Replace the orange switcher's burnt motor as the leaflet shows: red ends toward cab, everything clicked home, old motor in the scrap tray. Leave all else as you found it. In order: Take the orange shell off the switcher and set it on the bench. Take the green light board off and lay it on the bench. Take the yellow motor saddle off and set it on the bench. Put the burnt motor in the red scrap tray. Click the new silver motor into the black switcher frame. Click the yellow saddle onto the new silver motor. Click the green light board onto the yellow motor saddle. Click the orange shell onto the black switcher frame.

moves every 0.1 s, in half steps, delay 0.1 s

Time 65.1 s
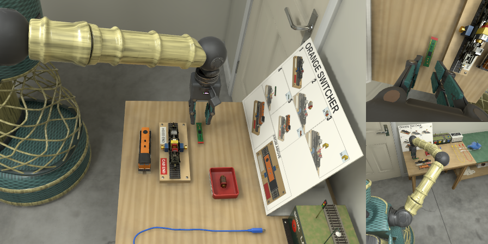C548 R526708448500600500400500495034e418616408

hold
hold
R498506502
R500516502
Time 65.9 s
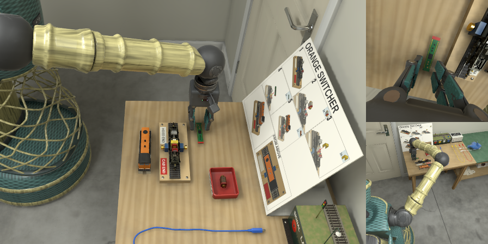C548 R526715448500600500400500495034e420619408

hold
R500502502
R500500502500500500467
hold
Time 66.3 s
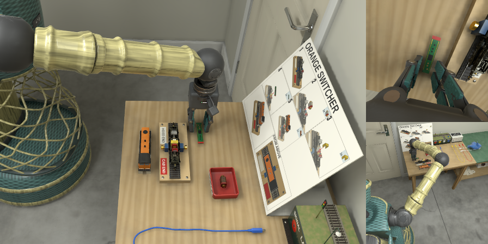C548 R526716448500600500400500495030e420619408

hold
hold
hold
hold
R500486500
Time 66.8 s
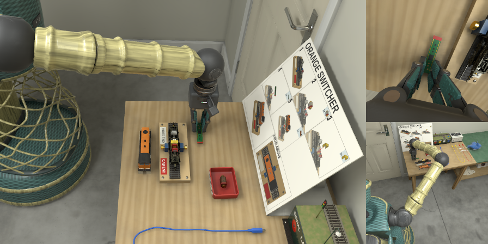C548 R526716448500600500400500495016e420619408

R500470500
R498446498
R493430493
R477428478
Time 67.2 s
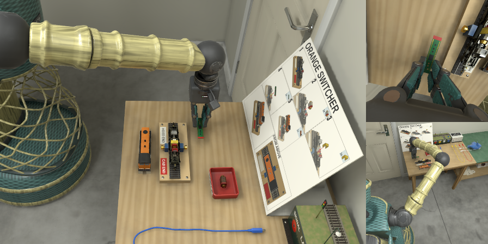C548 R526705447500600500400500495016e417615407

R458442464
R444466448
R439490441
R444500446
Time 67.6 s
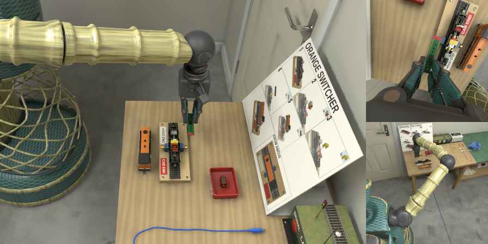C548 R514697437501600500400501495016e403613398

R455500458
R470500474
R483500485
R492500491
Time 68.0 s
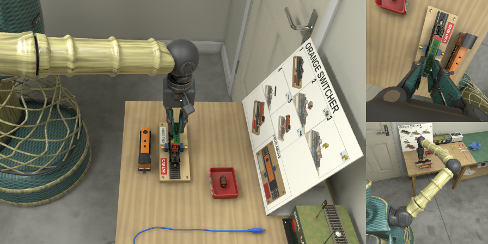C548 R507697430500600500400500495016e395615393

R498500498
hold
hold
R500508502e503496504
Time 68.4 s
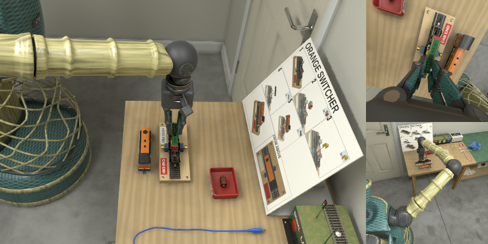C548 R507697429500600500400500495016e395615393

R500516500
R500518500
R500518500
R500516502
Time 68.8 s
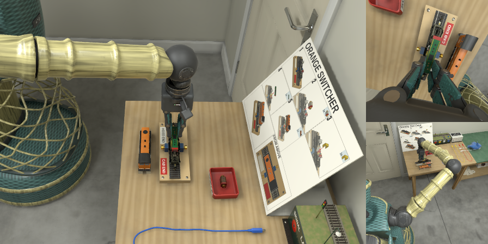C548 R507701429500600500400500495016e396615393

R500512502
hold
R498504500
hold
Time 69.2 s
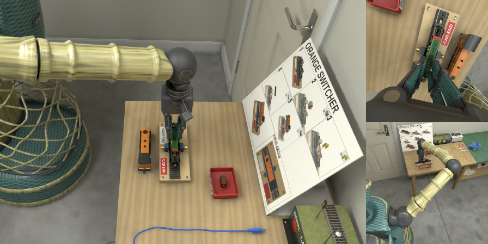C548 R507703429500600500400500495016e396616393

hold
R498510500
R500516500
R500522500
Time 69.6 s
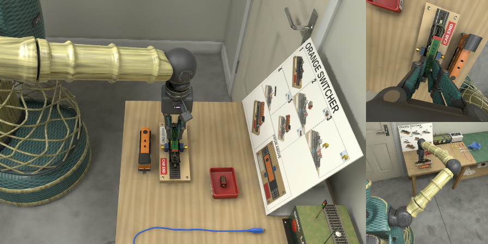C548 R507703429500600500400500495016e396616393

R500526500
R498528500
hold
hold
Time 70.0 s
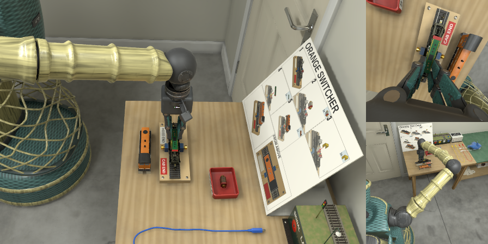C548 R507703429501600500400501495016e396616393

R498520500
R498512500
R498504500
R498496502
hold
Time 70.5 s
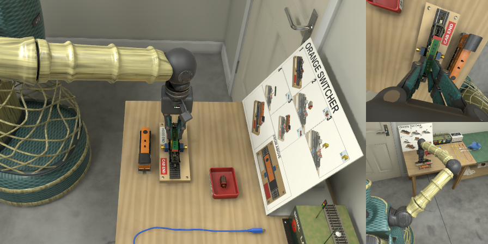C548 R507703429500600500400500495016e396616393

hold
hold
R500496502500500500515
hold
hold
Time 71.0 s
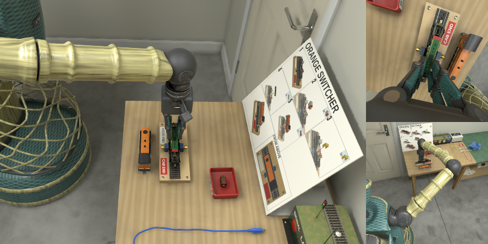C548 R507703429501600500400501495024e396616393

hold
R498492500
R498480500
R491476498500500500510
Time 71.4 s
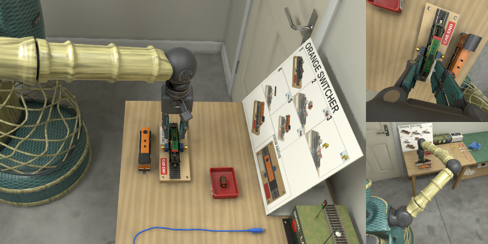C548 R507701429500600500400500495031e395615393

R478478492
R458490482
R436508475
R429520472
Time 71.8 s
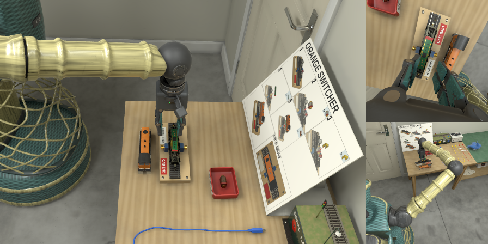C548 R500698426501600500400501495041e386616388

R440518476
R456512483
R469508490
R485504495
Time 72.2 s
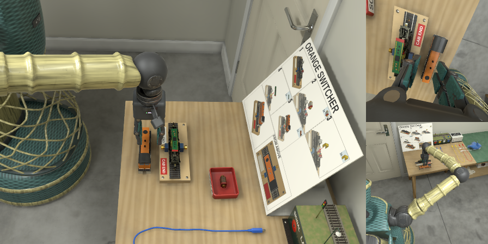C548 R488702421501600500400501495041e376620382

R494502499
hold
hold
R500506502
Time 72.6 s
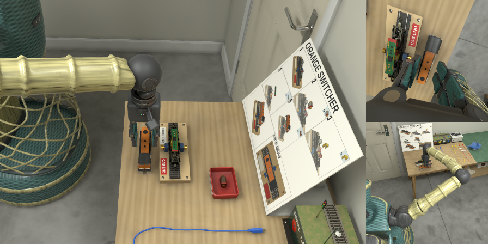C548 R486702421500600500400500495041e375620382

R500516502
R500526500
R500530500
R500524500
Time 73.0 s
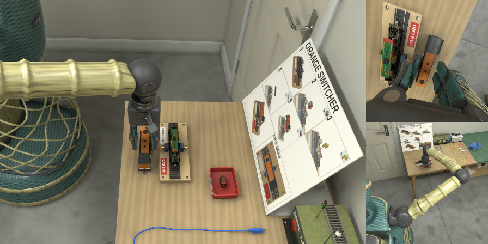C548 R487707421500600500400500495041e376622381

R500514502
R500506502
hold
hold
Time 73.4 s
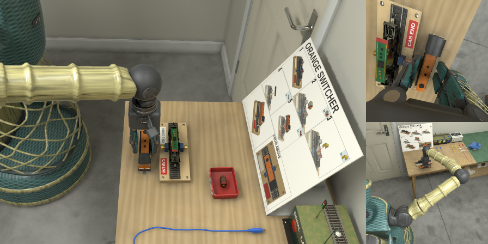C548 R487710421500600500400500495042e377622381

R498498502500500500460
hold
hold
R500500500
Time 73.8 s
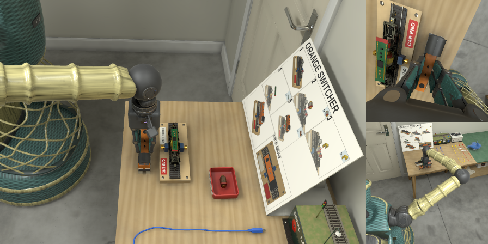C548 R487710421500600500400500495023e377622381

hold
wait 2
R500486502
R502468502
R506440501
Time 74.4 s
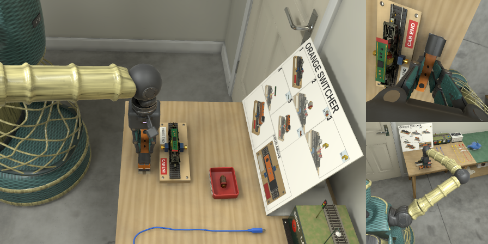C548 R487708421500600500400500495023e376621382

R517424503
R542432506
R569456506
R577482507
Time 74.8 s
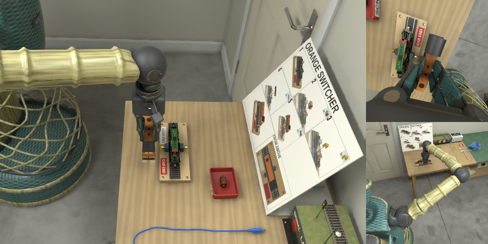C548 R493693421500600501400500495023e382615387

R568496504
R547500502
R529502502
R513500503
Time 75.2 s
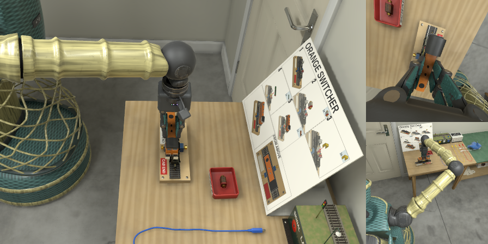C548 R506693422500600500400500495023e392614392

hold
hold
R500498500
R500500500
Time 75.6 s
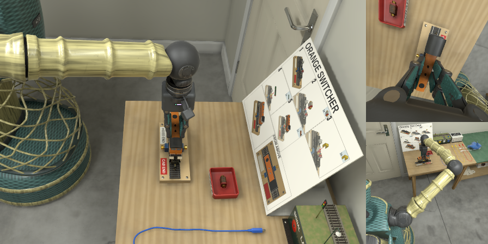C548 R507693422500600500400500495023e393614392

R498508500499500496500
R496514501500500490500
R494520501501500485500
R494522501501500487500
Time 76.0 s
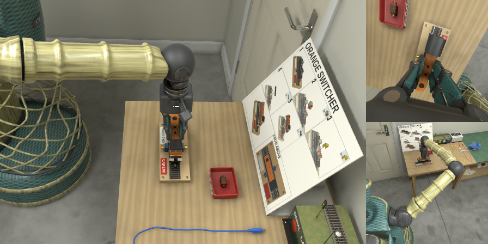C548 R507696422507600500400507495023e389616389

R498520500500500492500
R500514502
R500508502
R502502502500500502500
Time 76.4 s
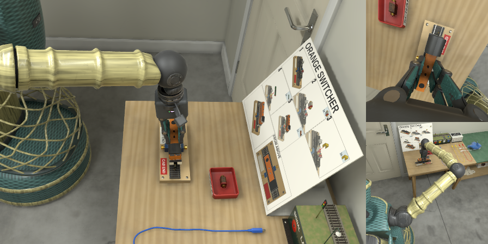C548 R507699422510599501401510495023e388618388

R502500500499500506500
R504502501498500511500
R505502503499500516500
R507502503498500519500
